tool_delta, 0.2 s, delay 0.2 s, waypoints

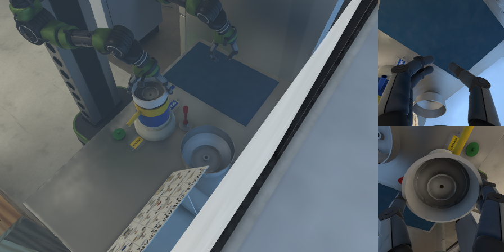R -140 830 681, 0 100 0, -100 0 8, 126, tips 0 -77 144, 12 76 145, -12 76 145. L 147 860 882, 1 100 0, 100 -1 -9, 28, tips 0 23 145, 12 -22 146, -12 -22 146. Base. Camera 1844, 1 85 53, 100 -1 0

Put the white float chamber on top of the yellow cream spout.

R501499512500500500500t500498500i500502499m500502499 L500500499500500500501t500501500i500500500m500500500 B500500500
